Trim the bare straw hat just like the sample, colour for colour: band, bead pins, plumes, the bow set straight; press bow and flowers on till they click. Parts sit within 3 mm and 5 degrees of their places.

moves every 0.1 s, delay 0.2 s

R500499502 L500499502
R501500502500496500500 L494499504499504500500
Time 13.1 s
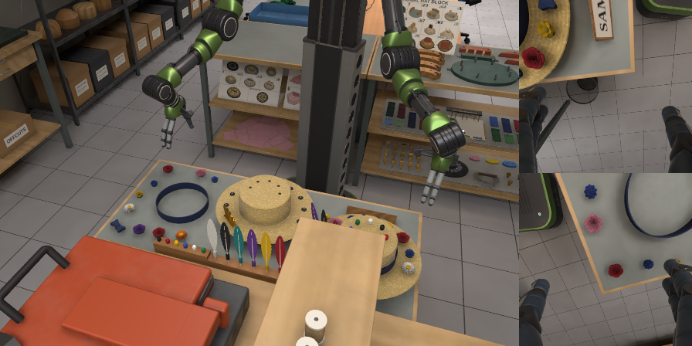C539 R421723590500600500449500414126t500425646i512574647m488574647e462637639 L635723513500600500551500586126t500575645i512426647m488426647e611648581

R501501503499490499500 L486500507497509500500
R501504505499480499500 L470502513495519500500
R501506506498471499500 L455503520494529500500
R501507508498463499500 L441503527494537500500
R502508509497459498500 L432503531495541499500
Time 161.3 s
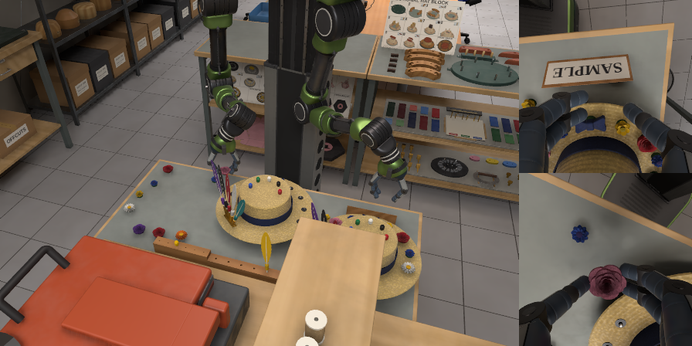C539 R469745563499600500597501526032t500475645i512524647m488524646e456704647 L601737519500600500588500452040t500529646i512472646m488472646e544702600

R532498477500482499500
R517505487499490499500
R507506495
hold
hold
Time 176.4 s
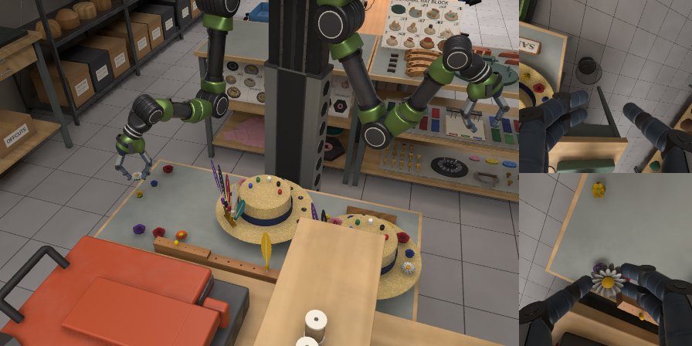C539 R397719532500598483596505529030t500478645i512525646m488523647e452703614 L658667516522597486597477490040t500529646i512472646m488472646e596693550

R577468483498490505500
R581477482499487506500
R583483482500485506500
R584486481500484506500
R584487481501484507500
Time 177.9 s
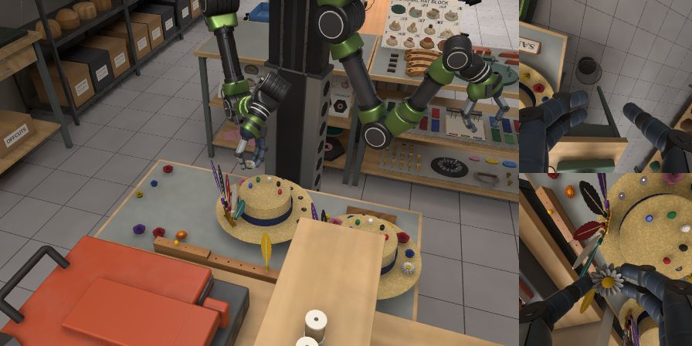C539 R496697509487597480565524572030t500478645i512525646m488523647e482695595 L658667516522597486597477490040t500529646i512472646m488472646e596693550

R549566500507518491500
R542571502507521490500
R538572503507521491500
R536570503508521492500
R530561503507518493500
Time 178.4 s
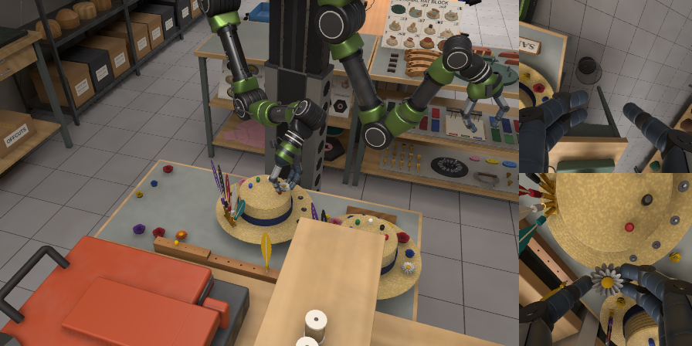C539 R519722507493599491580511559030t500477645i512525646m488523647e490691591 L658667516522597486597477490040t500529646i512472646m488472646e596693550

R520547502505513495500
R510531502
R504516502
hold
hold
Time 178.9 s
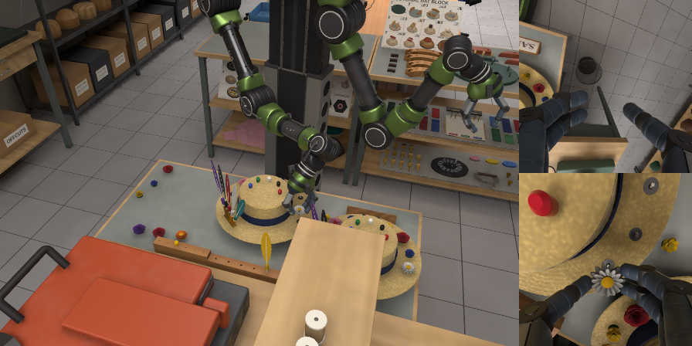C539 R529744508499600500591501542030t500477645i512524646m488523647e495686586 L658667516522597486597477490040t500529646i512472646m488472646e596693550

hold
hold
hold
R499499502
hold
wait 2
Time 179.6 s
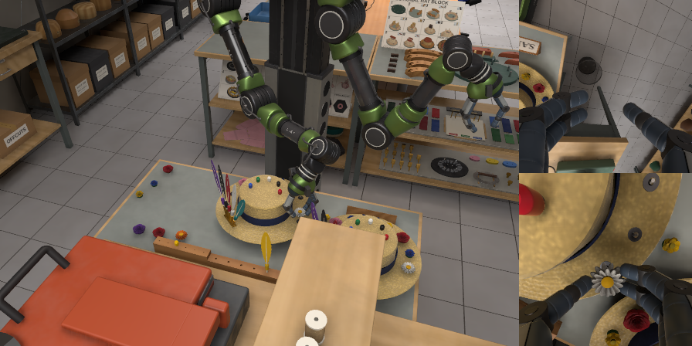C539 R529745508500600500591500542030t500477645i512524646m488523647e495686586 L658667516522597486597477490040t500529646i512472646m488472646e596693550

R499506501
R499513501
R499517501500501500500
R500515501
R500511501
R500508501
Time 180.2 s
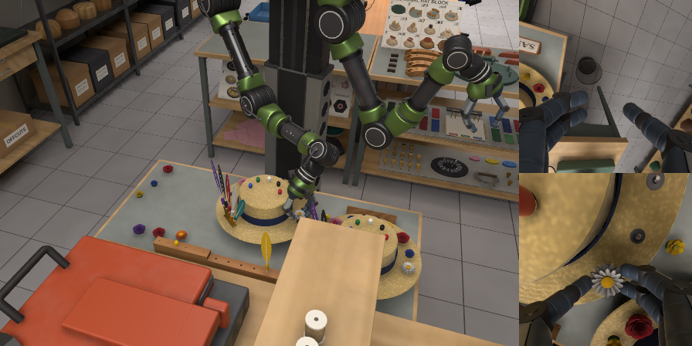C539 R529749508500600500591500542030t500477645i512524646m488523647e495686586 L658667516522597486597477490040t500529646i512472646m488472646e596693550

R500506501
R499505501
hold
R499502502
hold
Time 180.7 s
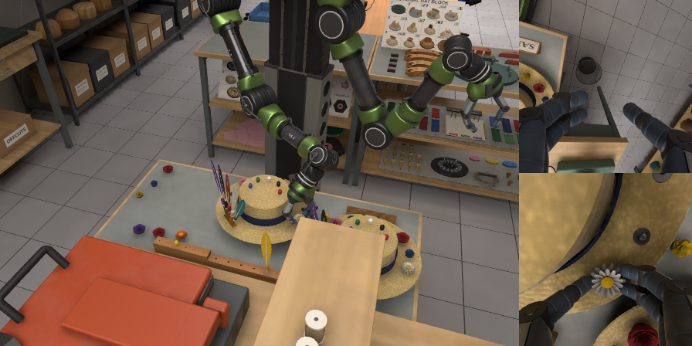C539 R529752508500600500591500541030t500477645i512524646m488523646e495686585 L658667516522597486597477490040t500529646i512472646m488472646e596693550

hold
R499500502t500508498i500494498m500493498
R499499502t500501500i500500501m500500501
R499498502t500499500i500501500m500502500
R499496502m500501500
R499488502t500499500i500501500m500501500
R498477502499499499500t500498500i500502500m500502500
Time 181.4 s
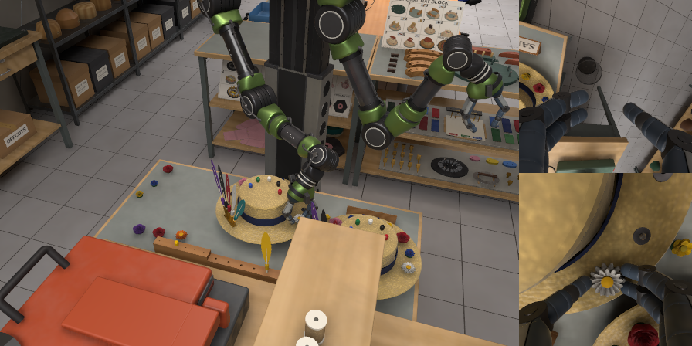C539 R529751508500600500591500541034t500475645i512526646m488525647e495686585 L658667516522597486597477490040t500529646i512472646m488472646e596693550

R492462504497495498500t500497500i500503500
R485452507495489497500i500501500m500502500
R477447509492484496500t500498500
R472447510489481496500
R468449512488480496500t500499500
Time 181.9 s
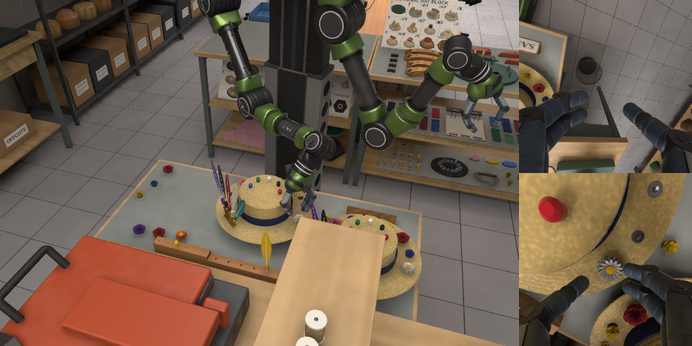C539 R525737509503600495587499550039t500472645i512528646m488527647e490691591 L658667516522597486597477490040t500529646i512472646m488472646e596693550

R465449514487480497500
R456449518486482498500
R448449523486486500500
R438456530488494501500
R433464535491503502500
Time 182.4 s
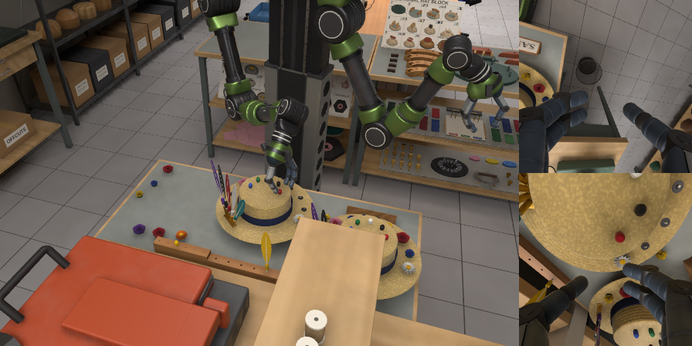C539 R510716514511597479571507570040t500471645i512528646m488527647e477700606 L658667516522597486597477490040t500529646i512472646m488472646e596693550

R429475539494511503500
R427483540496517504500
R426488542497521504500
R426491542497523503500
R426495542497522503500
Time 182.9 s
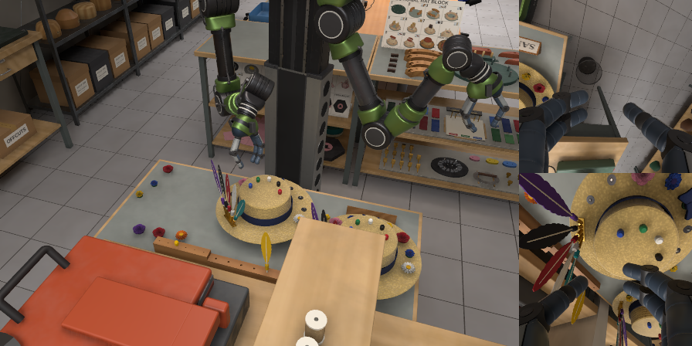C539 R481705529504595469579516559040t500471645i512528646m488527647e466705622 L658667516522597486597477490040t500529646i512472646m488472646e596693550

R426500542498520502500
R426509541500517502500
R427518539503513501500
R429529536506509501500
R432538534508505500500
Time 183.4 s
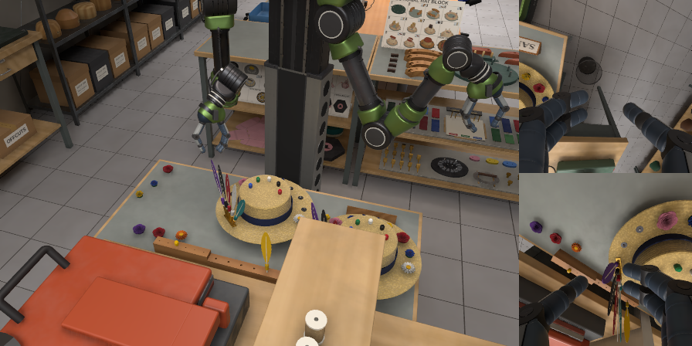C539 R451706545494594467591518536040t500471645i512528646m488528647e461705640 L658667516522597486597477490040t500529646i512472646m488472646e596693550

R435545531509502500500
R437550530510499499500
R438552529511498498500
R438554529511497498500
R439554529511497498500
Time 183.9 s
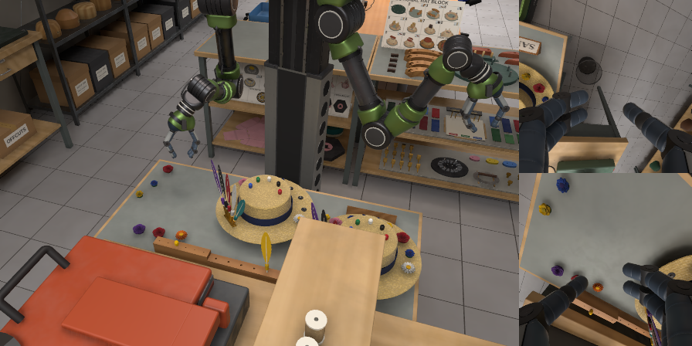C539 R424724558495598480593512536040t500471645i512528646m488528647e468703651 L658667516522597486597477490040t500529646i512472646m488472646e596693550

R439554529511497498500
R441552528511498498500
R445548526510498498500
R459541520508499499500
R473533513505499499500
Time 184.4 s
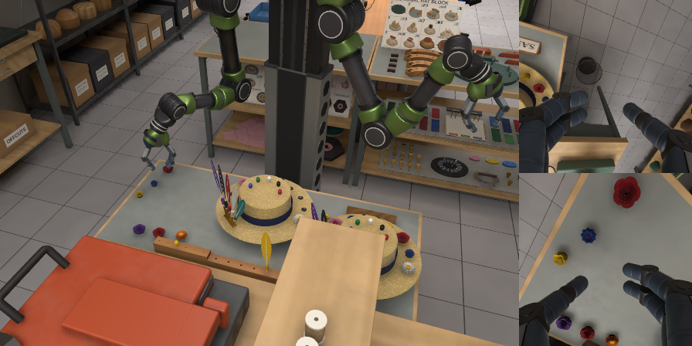C539 R401745569500600496591502541040t500471645i512528646m488528647e471704644 L658667516522597486597477490040t500529646i512472646m488472646e596693550

R487521507
R495511503
hold
hold
hold
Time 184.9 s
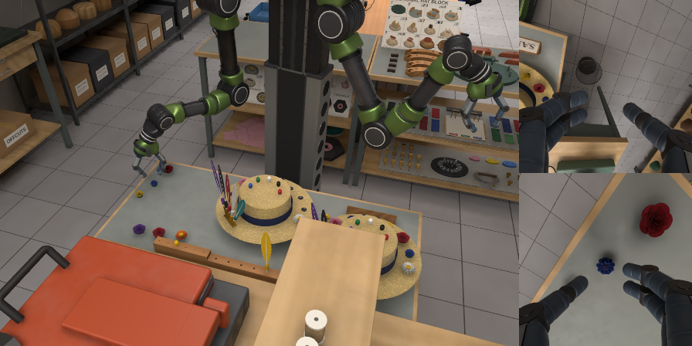C539 R394754572501600500591499541040t500471645i512528646m488528647e470705641 L658667516522597486597477490040t500529646i512472646m488472646e596693550

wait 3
R499500501
hold
hold
R500507500
R500514500
R500522500
R500525501t500504500i500496500m500495500
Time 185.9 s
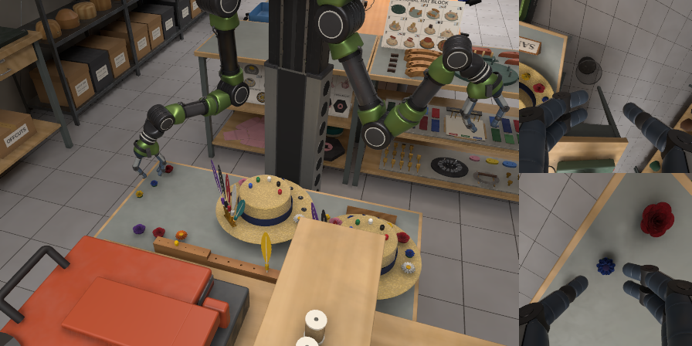C539 R394756572500600500591500541040t500471645i512528646m488528647e470705641 L658667516522597486597477490040t500529646i512472646m488472646e596693550

R500524501t500505500m500494500
R500520501t500505500i500496500
R499513501499500501500t500505500i500496500m500494499
R499507501t500505500i500496500m500494499
Rt500505500i500496500m500494500
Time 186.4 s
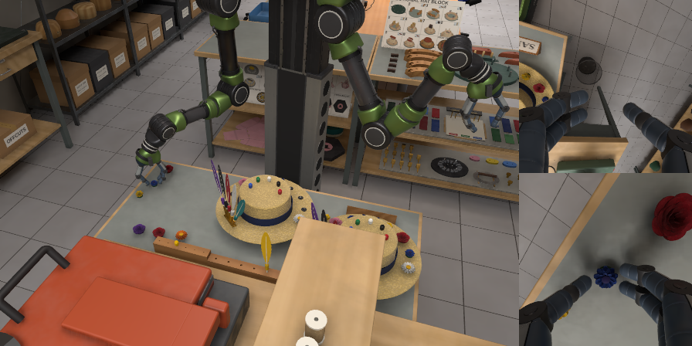C539 R394765572500600500591500541029t500477645i512523646m488522647e470705641 L658667516522597486597477490040t500529646i512472646m488472646e596693550

Rt500505500i500496500
Rt500500499i500496500m500501500
Rt500499500i500496501
Rt500504499i500499500m500496499
Rt500511497i500495498m500491498
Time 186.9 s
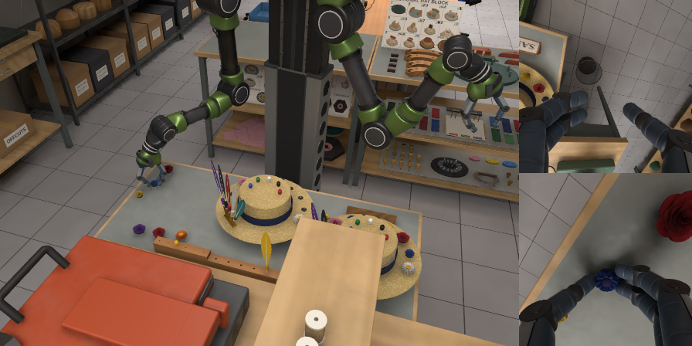C539 R394765572500600500591501541023t500479645i512519647m488519647e470705641 L658667516522597486597477490040t500529646i512472646m488472646e596693550

Rt500512496
Rt500511496i500493497m500491497
R500495501t500511496i500492497m500490496
R500486501i500491497m500489496
R505475499502500498500t500511496
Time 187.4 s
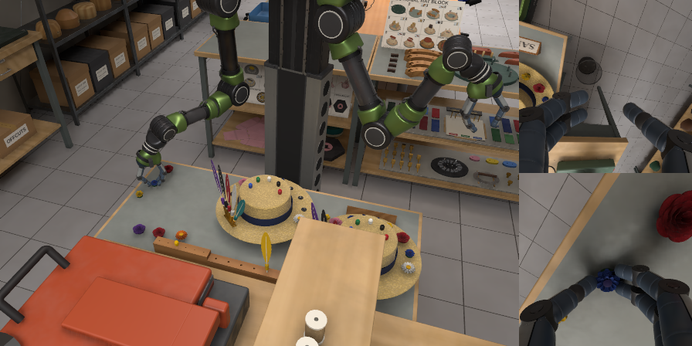C539 R394765572500600500591501541019t500482645i512519646m488517647e470705641 L658667516522597486597477490040t500529646i512472646m488472646e596693550

R514467496505501495500
R526465491510502491500
R538467486514503488500t500512496i500491497m500488496
R550470483514501487500t500514495i500489496m500487495
R562471482512496487500t500515494m500486495
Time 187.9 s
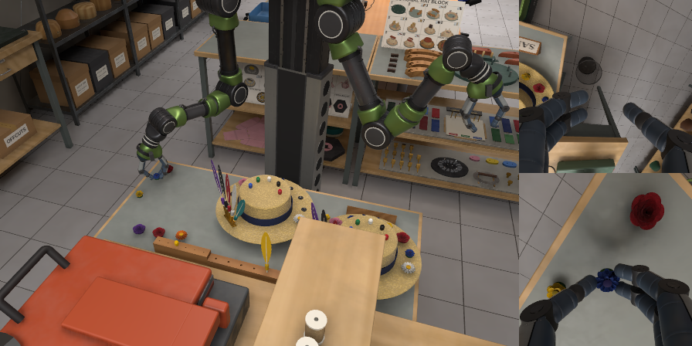C539 R401753570507599508591490540019t500482645i512518646m488517647e467705639 L658667517522597486597477490040t500529646i512472646m488472646e596693550

R570471483507490490500
R574472485501485493500
R575473487496481495500
R573474488493479497500
R571475489492477498500
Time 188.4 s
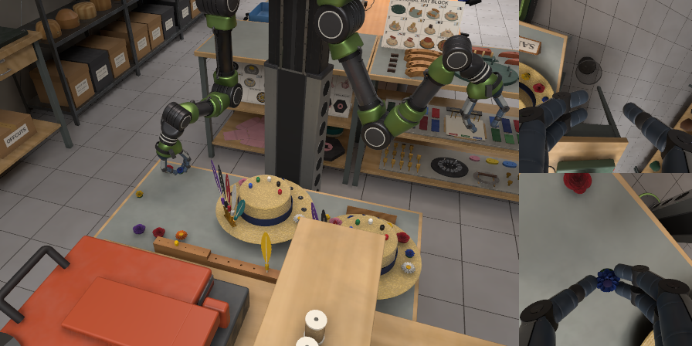C539 R429742563516597519583476550018t500483645i512518646m488517647e464705639 L658667516522597486597477490040t500529646i512472646m488472646e596693550

R570476489492477499500
R570477489492477499500
R572477488492477500500
R574478487493478500500
R576480485494480501500
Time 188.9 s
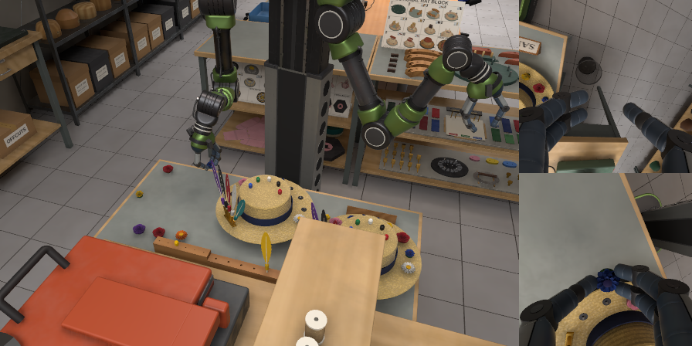C539 R458732557511599513563483576018t500483645i512518646m488517647e462705644 L658667516522597486597477490040t500529646i512472646m488472646e596693550

R578483482495484501500
R579487478497488501500
R579492475499493501500
R578497472501498501500
R578501469502502502500
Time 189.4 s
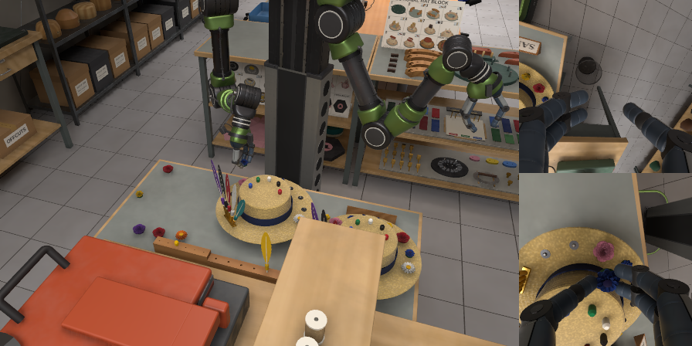C539 R489725549506599509545490589018t500483645i512518646m488517647e463706631 L658667516522597486597477490040t500529646i512472646m488472646e596693550

R576505467502506502500
R573511465501508503500
R569518463499510503500
R560528462495512503500
R548538462491514502500
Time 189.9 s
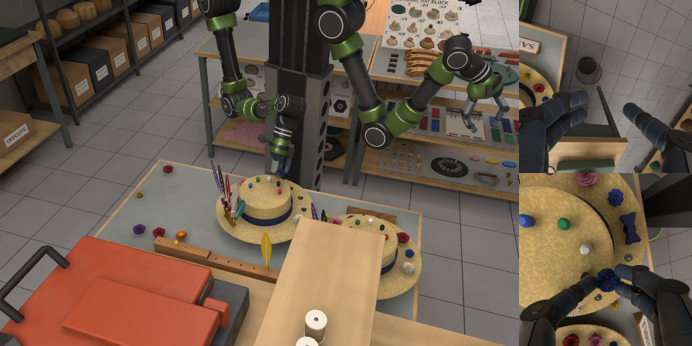C539 R520728535502599511552490585018t500483645i512518646m488517647e479701609 L658667516522597486597477490040t500529646i512472646m488472646e596693550

R532541469490513502500t500514495i500488496
R518537479492509501500
R508527489495505500500
hold
hold
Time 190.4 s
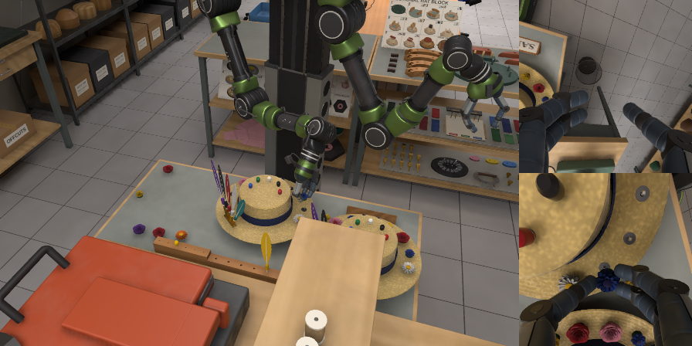C539 R534743523499600501564499577018t500482645i512518646m488517647e489696601 L658667516522597486597477490040t500529646i512472646m488472646e596693550

hold
hold
hold
R500507501
R499514501
R499517501
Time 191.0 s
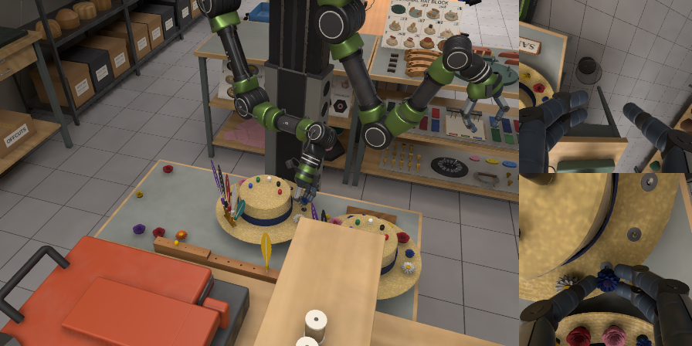C539 R534745522500600500565500576018t500482645i512518646m488517647e489696601 L658667516522597486597477490040t500529646i512472646m488472646e596693550

R499515501499500500500
R500511501t500513495m500485494
R500508501
R500506501
R499504502
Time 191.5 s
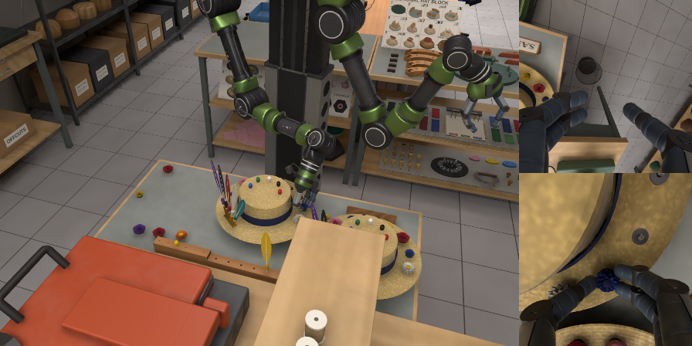C539 R534751522500600500565500576018t500482645i512518646m488517646e489696601 L658667516522597486597477490040t500529646i512472646m488472646e596693550

R499503502
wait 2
R499501501t500511496i500492497m500490496
R499500501t500504499i500497499m500496499
R499499501t500499500i500501500m500501500
R499497502
R499489502t500498500i500502500m500502500
R498478500t500497500i500503500m500502500
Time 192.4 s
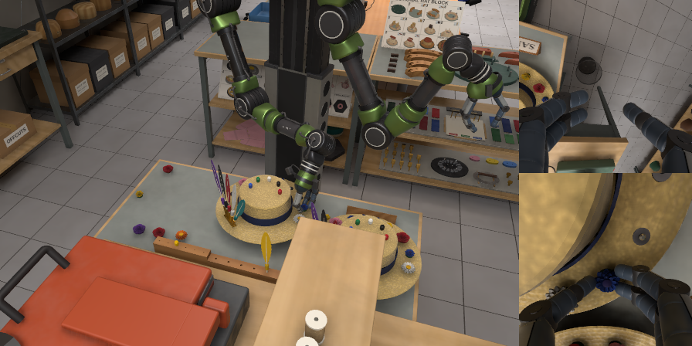C539 R534752522500600500565500576022t500480645i512519646m488518646e489696601 L658667516522597486597477490040t500529646i512472646m488472646e596693550

R491462494500499501500t500492500i500508500m500509500
R483449486501497502500t500486500i500513500m500516500
R472441478501496502500m500513500
R465438472502494503500
R459438468502493503500
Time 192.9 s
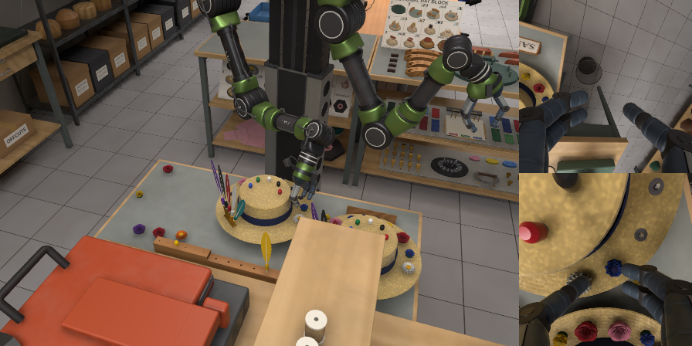C539 R530737518499600500563501578046t500468645i512530646m488532647e489695599 L658667517522597486597477490040t500529646i512472646m488472646e596693550

R458438466502493504500i500502500
R456438466502493504500
R455439467502494504500
R449444471503496503500
R441451475504499503500
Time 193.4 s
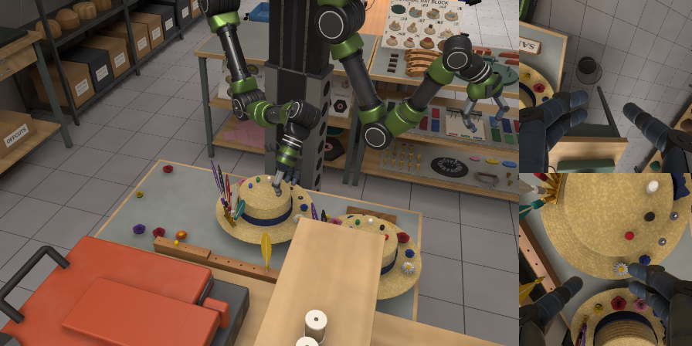C539 R513711504494600503555501584052t500465645i512534646m488534646e487690587 L658667516522597486597477490040t500529646i512472646m488472646e596693550

R432464481505503502500
R425476488506507501500
R420489495507511500500
R419501501507513500500
R419512506507513500500
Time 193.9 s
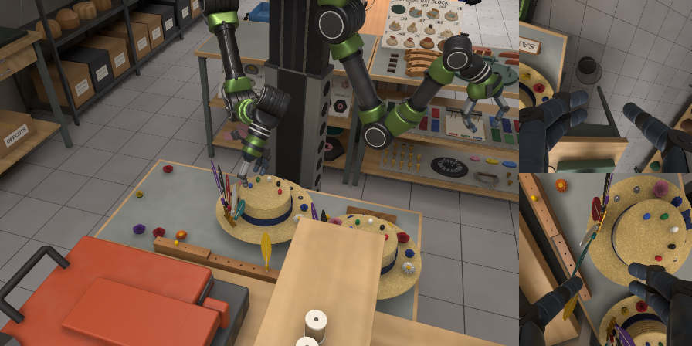C539 R485697496492599511559496581052t500465645i512534646m488534646e478685576 L658667516522597486597477490040t500529646i512472646m488472646e596693550

R421522508505512500500
R425531510502509499500
R429539510500506499500
R434547511497502499500
R439553511495500499500
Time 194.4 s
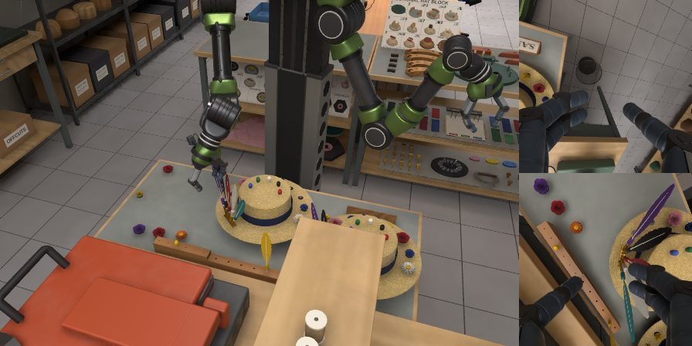C539 R453706499496598518570490570052t500465645i512534646m488534646e464688578 L658667516522597486597477490040t500529646i512472646m488472646e596693550

R443558512493498499500
R445560512492497498500
R445561512491496498500
R445560511491496498500
R448558511491496499500
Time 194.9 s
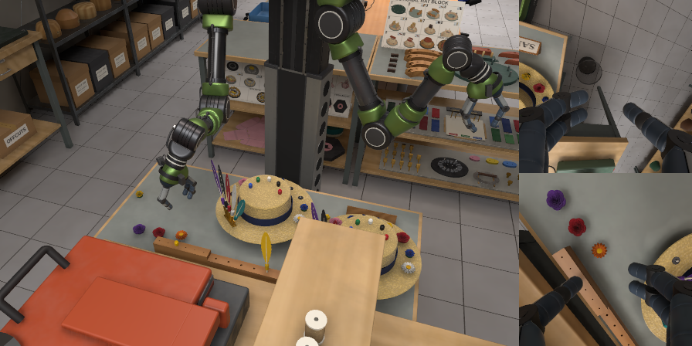C539 R429730502499599510569494572052t500465645i512534646m488534646e455696592 L658667516522597486597477490040t500529646i512472646m488472646e596693550

R453554510492496499500
R465545508494497500500
R478534505496498500500
R491520503
hold
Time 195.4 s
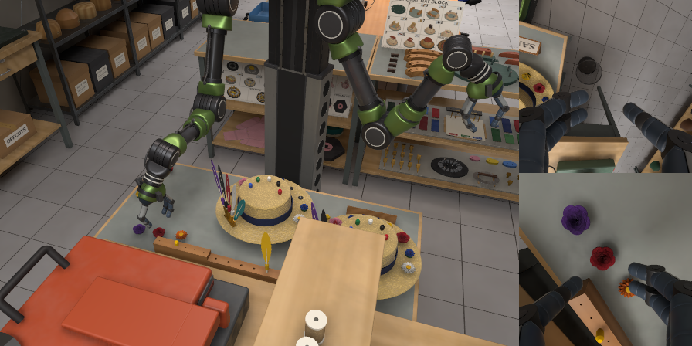C539 R411751505500600501565499576052t500465645i512534646m488534646e451699600 L658667516522597486597477490040t500529646i512472646m488472646e596693550

R499502501
hold
hold
hold
R500506501
R500513501
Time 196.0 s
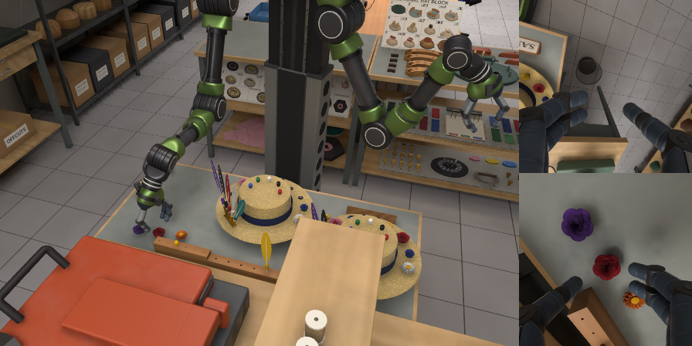C539 R410754506500600500565500576052t500465645i512534646m488534646e451699601 L658667516522597486597477490040t500529646i512472646m488472646e596693550

R501521501
R500523500t500504500i500496500m500496500
R500523501t500505500m500495500
R500520501i500496500
R500513501t500504500i500496500m500495500
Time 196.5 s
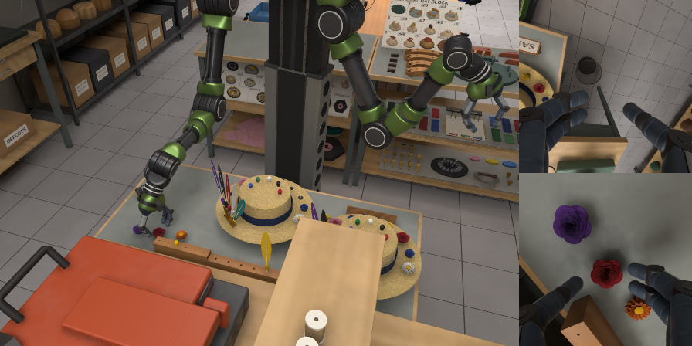C539 R411761505500600500565500576047t500468645i512532646m488532647e451699600 L658667516522597486597477490040t500529646i512472646m488472646e596693550

R500506501t500505500i500496500m500495500
Ri500496500m500495500
Rt500504500i500496500m500495500
Rt500504500i500496500m500495500
Rt500499500i500496500m500501500
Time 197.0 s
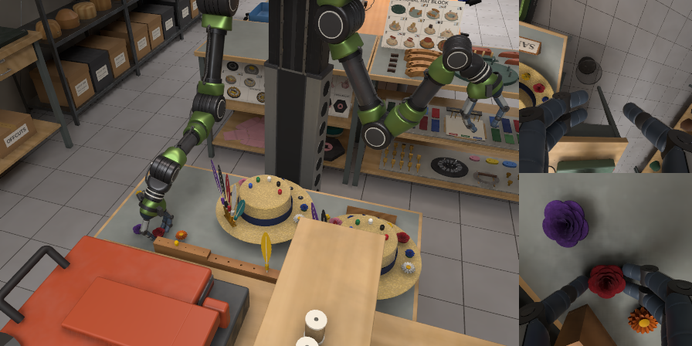C539 R411765505500600500565500576035t500473645i512526646m488525647e450699600 L658667516522597486597477490040t500529646i512472646m488472646e596693550

Rt500503499i500499500m500498499
Rt500509497i500495499m500493498
Rt500515495i500491497m500489497
Rt500511497i500492498m500491498
R500495501m500491498
R500486501i500492498
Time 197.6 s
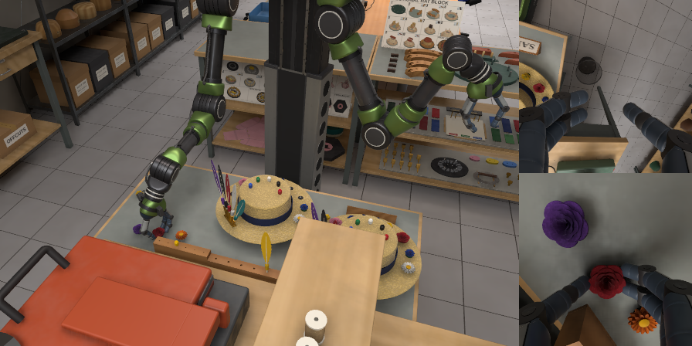C539 R411765505500600500565500576032t500476644i512525646m488524646e450699600 L658667516522597486597477490040t500529646i512472646m488472646e596693550

R502476508497501500500
R507470520494504499500
R513471538490507499500
R521476555485509498500t500511497i500491497m500490497
R530481566483510498500t500513496i500489497m500488497
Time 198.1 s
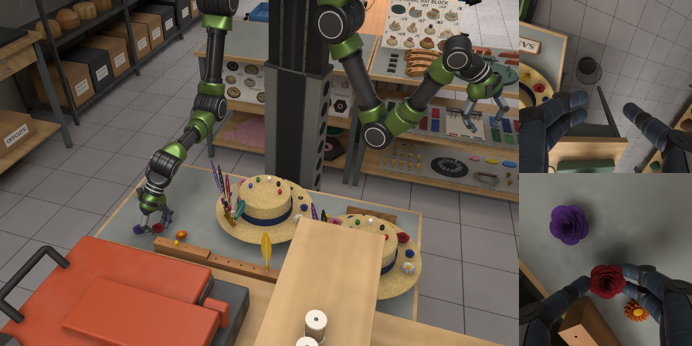C539 R412757508500600496566503575032t500475644i512525646m488524646e453702608 L658667516522597486597477490040t500529646i512472646m488472646e596693550

R540484568483508498500t500515496i500488497m500487497
R551484562487505498500
R560485552491501499500
R568486542494498499500m500487496
R573487534497495500500
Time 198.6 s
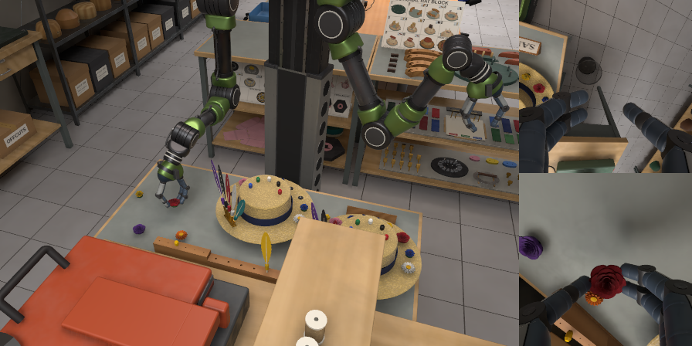C539 R427749533501597475574516565032t500476645i512525646m488524647e465705643 L658667517522597486597477490040t500529646i512472646m488472646e596693550

R576487529500492500500
R577487526501491501500
R578487525502491501500
R578488524502491500500
R578487524502491500500
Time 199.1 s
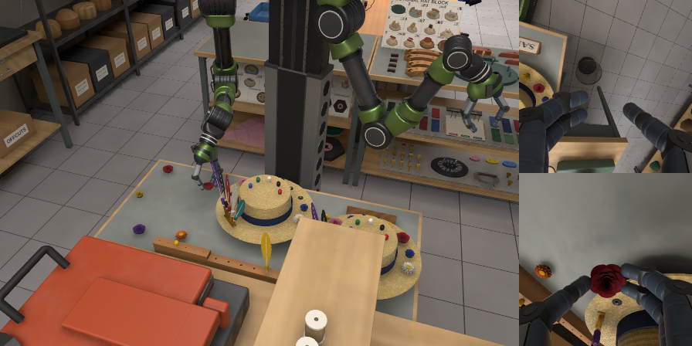C539 R460743547501596472568519571031t500476645i512525646m488524646e458702659 L658667517522597486597477490040t500529646i512472646m488472646e596693550

R578488524502490500500
R579487523501490500500
R580488522502490500500
R580489518503490501500
R581492509505489501500
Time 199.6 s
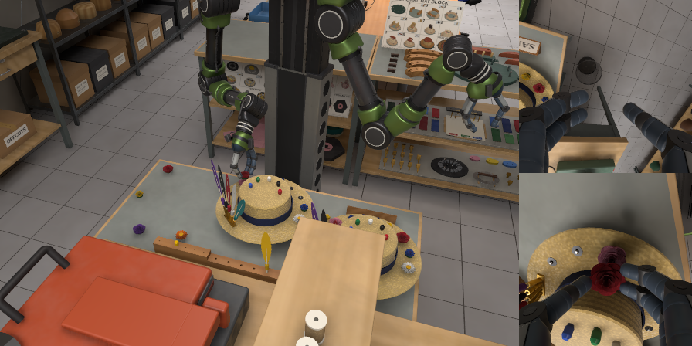C539 R489738555503596474559519578031t500476645i512525646m488524646e447703651 L658667516522597486597477490040t500529646i512472646m488472646e596693550

R578497493508488502500
R571504472512488503500
R560509455515488504500
R548512444516488504500
R534514449513490503500
